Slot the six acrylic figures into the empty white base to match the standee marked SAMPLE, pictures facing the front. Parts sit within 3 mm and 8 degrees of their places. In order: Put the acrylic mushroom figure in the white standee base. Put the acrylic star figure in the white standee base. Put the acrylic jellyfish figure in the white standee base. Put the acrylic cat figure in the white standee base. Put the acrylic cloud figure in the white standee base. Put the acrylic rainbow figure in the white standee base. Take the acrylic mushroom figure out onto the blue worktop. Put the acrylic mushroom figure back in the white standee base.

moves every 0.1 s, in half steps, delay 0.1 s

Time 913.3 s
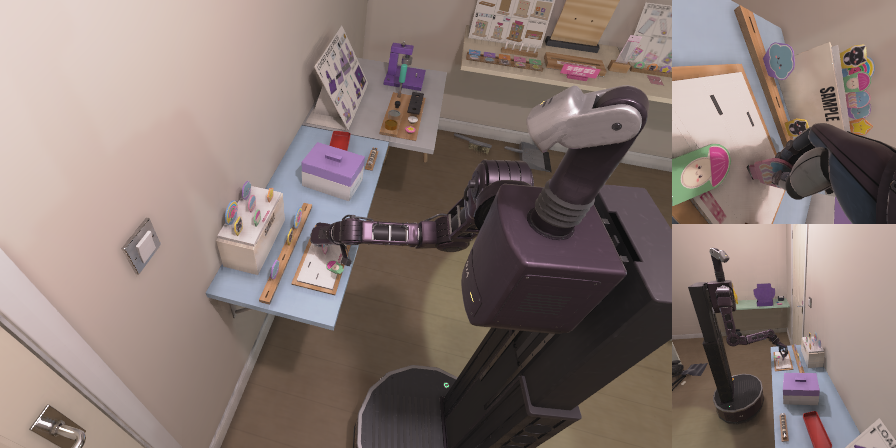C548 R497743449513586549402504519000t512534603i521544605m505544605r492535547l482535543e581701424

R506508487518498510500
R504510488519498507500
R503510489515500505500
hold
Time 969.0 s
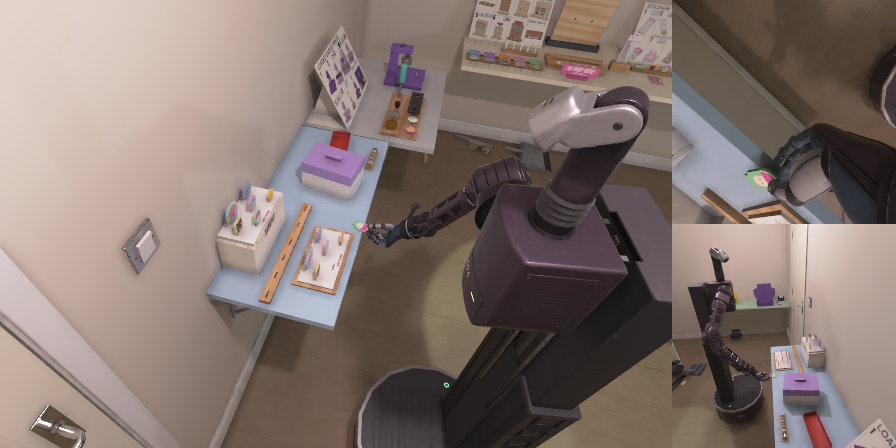C548 R536757476403500526500600500016t512525604i520553605m505554605r492534556l482533550e609676449

R487500501
R488500500
hold
hold
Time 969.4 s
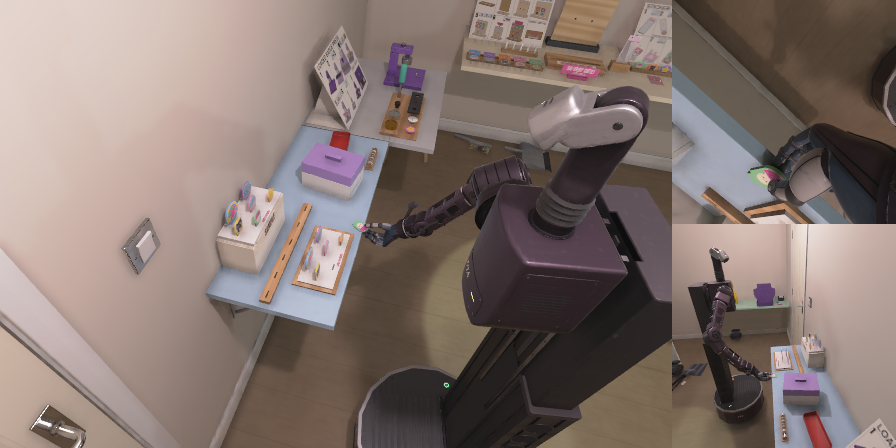C548 R533757476403500526500600500016t512525604i520553605m505554605r492534556l482533550e608677449

R499498498
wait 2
Rt500505500i500495500m500495500
R499498498
Rt500505500i500494500m500495500
R499496498498500501500t500504500i500494500m500495500
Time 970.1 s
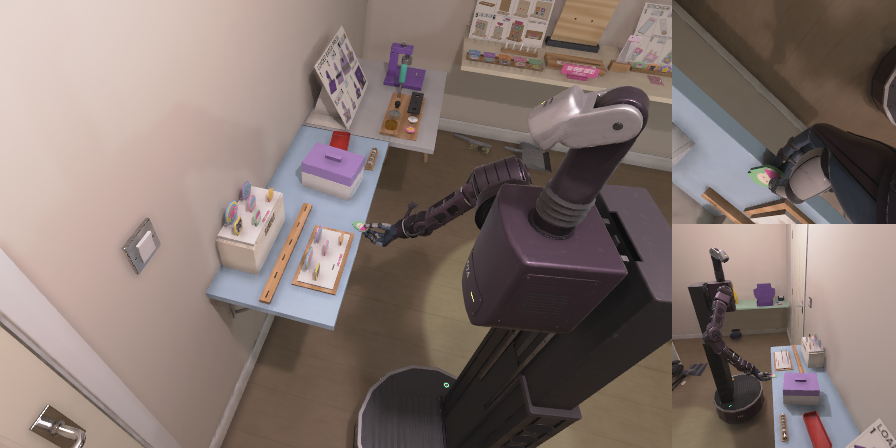C548 R533757476403500526500600500009t512528604i520550605m505550605r492534556l482533550e608677449

Rt500504500i500494500m500495500
R498498497500500500500t500504500i499495500m500495500
Rt501507497i498496498m500497498r500500499
Rt503521490i497490495m499492494r500500498l500500498
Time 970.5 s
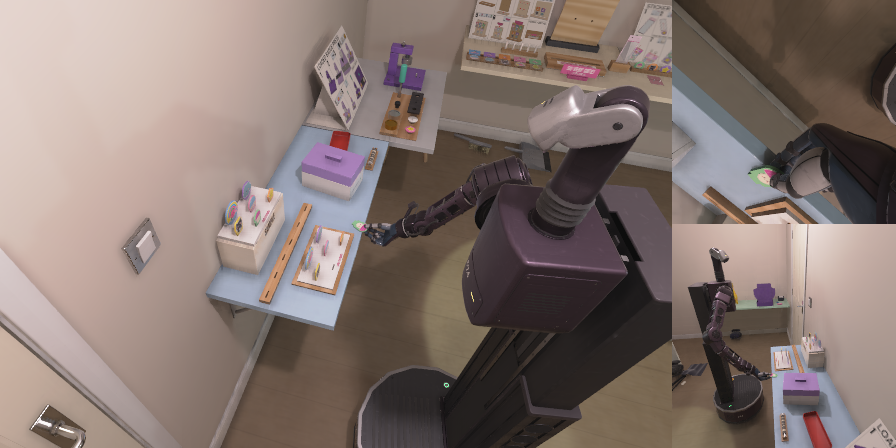C548 R533756476403500526500600500002t512531605i521545606m505545606r492534556l482533550e608676450

Rt505533481i496484491m499486490r500500497
Rt505534479i496482490m499484490l501500498
Rt505532480r500500498l501501498
R499496498i496482490r500500498
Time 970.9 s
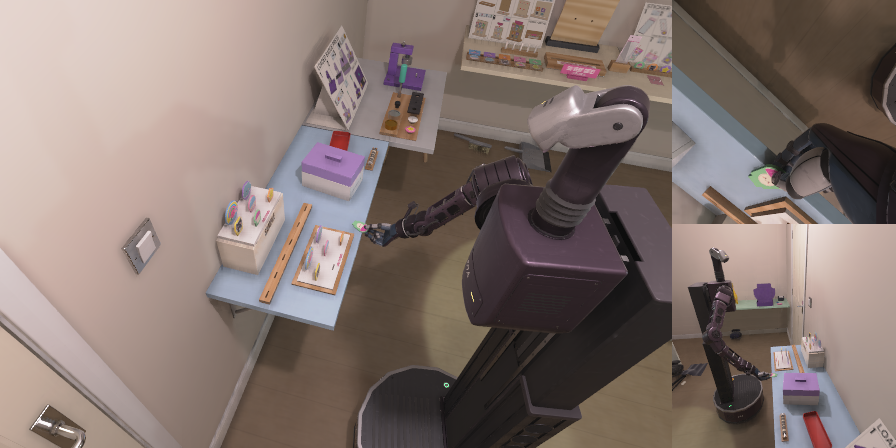C548 R533756476403500526500600500000t512534603i519544605m504545604r492534553l482533548e608676449

R499494498t506531481i496481490r500500498l500500498
R499488498r500500498l500500498
R501482497
R502478496t505531481i495482491r500500498l500500498
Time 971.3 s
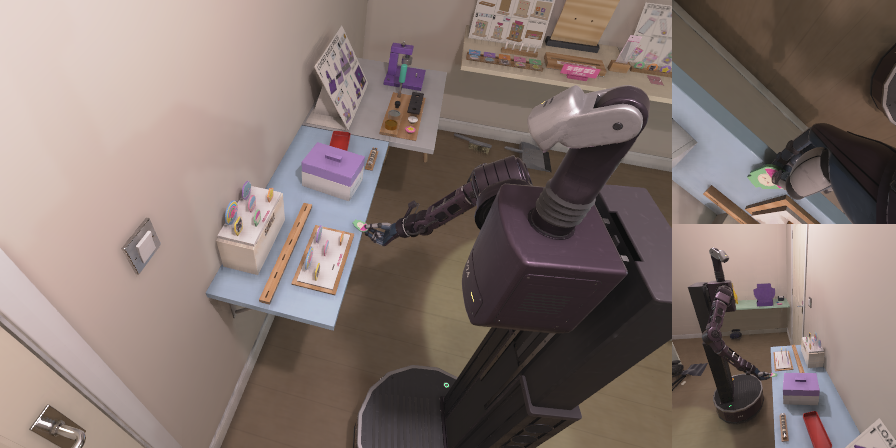C548 R533755476403500526500600500000t512534603i520544605m505545605r492534551l482533546e608676450

R502474496
R502472496497502502500
R500472496493506507500i495481490r500501498l500501499
R499468494486512511500
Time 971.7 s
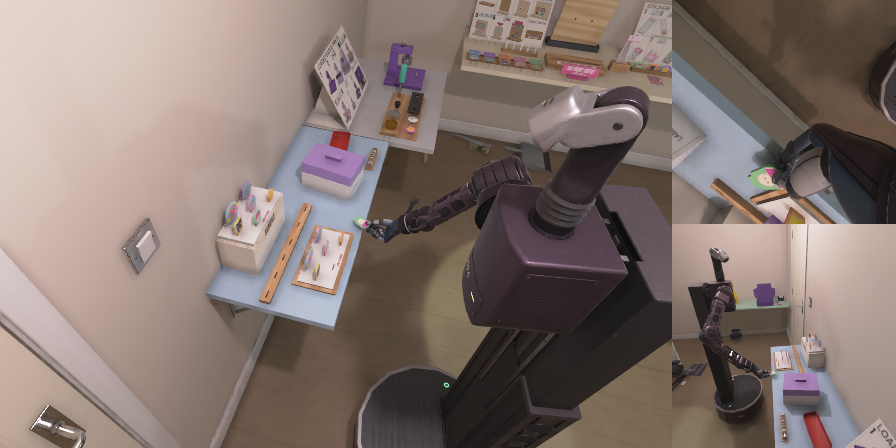C548 R534750476404500526500600499000t512534603i520544606m505545605r492534549l482533544e612673450

R496462490480516517500e521488496
R494460487475520520500
R492462484473520521500
R489464481472520519500r500501500l500501499
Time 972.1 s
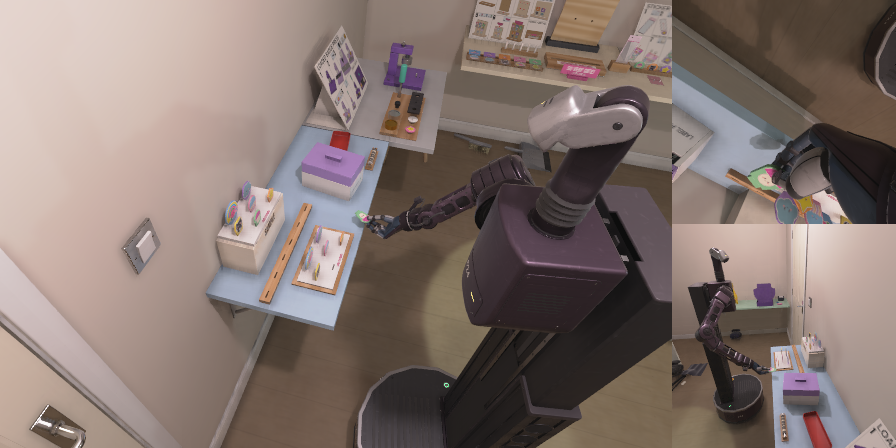C548 R534743475407494537488598486000t512534603i520544605m505545605r492534547l482534543e617671449

R487468480472520519500
R485472476473520521500
R483472473473522521500
R481474472474522518500
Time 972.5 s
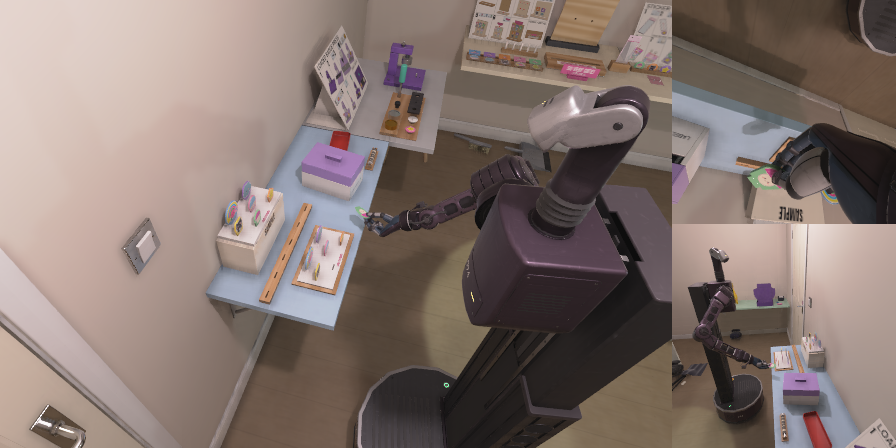C548 R532737472415490551472591470000t512534603i520544605m505545605r492535547l482535542e621671445

R481476469474522518500
R478480469474520518500
R478482469472520519500
R478484469472522519500
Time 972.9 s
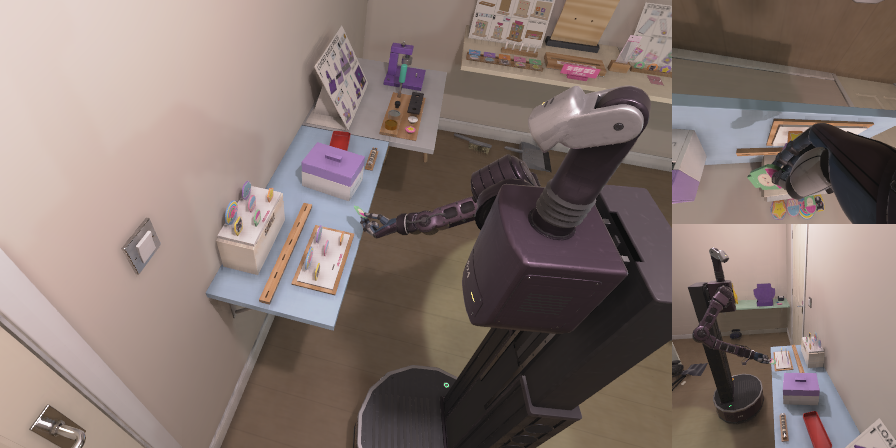C548 R529732467425491566454579459000t512534603i520544605m505545605r492535547l482535542e623676439

R477486467474522518500
R476488465473522517500
R475488466473522517500
R475490466473522517500
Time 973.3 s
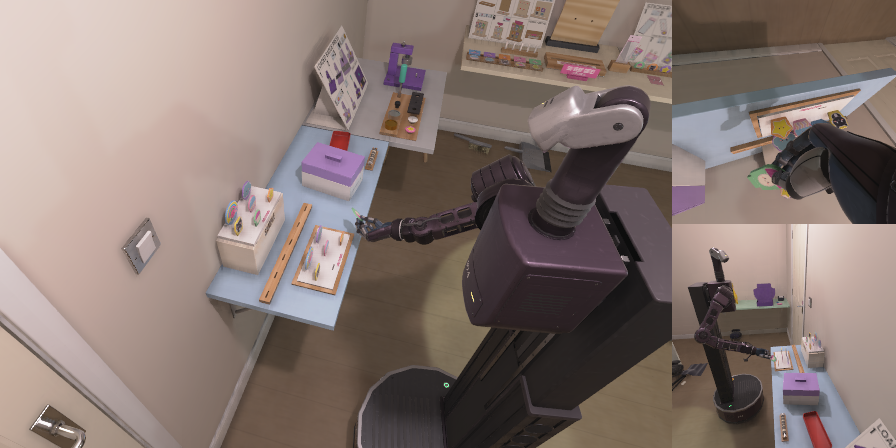C548 R525729461438496578438563454000t512534603i520544605m505545605r492535547l482535542e622680435

R476492468473522517500
R478494469472522515500
R477494470472522515500
R477496470472522515500
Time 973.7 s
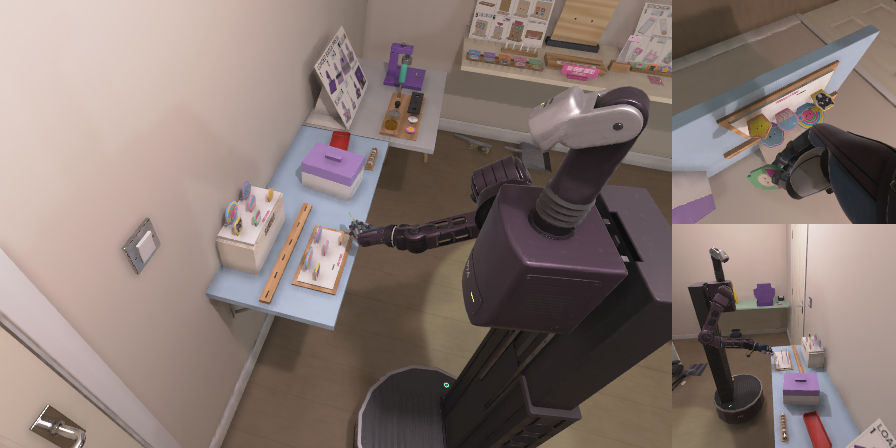C548 R521728455451506587424546454000t512534603i520544605m505545605r492535547l482535542e620686430

R477496470472524515500
R477498470471524513500
R477498470471524513500
R478500471471522513500
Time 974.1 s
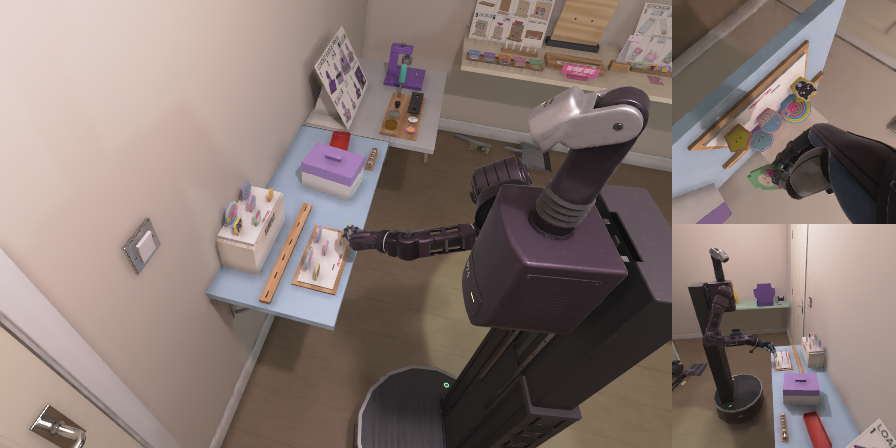C548 R517728450465520591413529460000t512534603i520544605m505545605r492535547l482535542e616693423

R478500471470522512500
R477500474470524512500t504531482r499501499
R478502476470524512500
R479502478469524510500
